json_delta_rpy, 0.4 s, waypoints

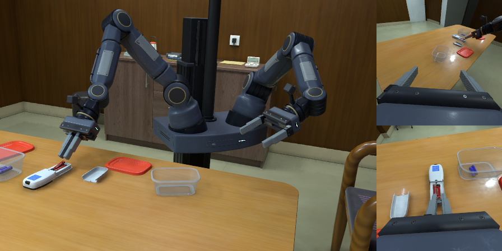R 304 -671 45, 49 -57 -66, -75 -66 1, 10. L 570 -178 140, -3 -91 -41, -100 4 0, 108. Camera 1350 -780 468, -85 42 -30, 43 90 5

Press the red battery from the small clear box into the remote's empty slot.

{"right": {"position": {"x": -4.3, "y": 3.3, "z": 3.0}, "rotation": {"roll": -8.2, "pitch": -7.5, "yaw": 0.3}, "grip": 0.07}, "left": {"position": {"x": -0.2, "y": -0.2, "z": -0.1}}}
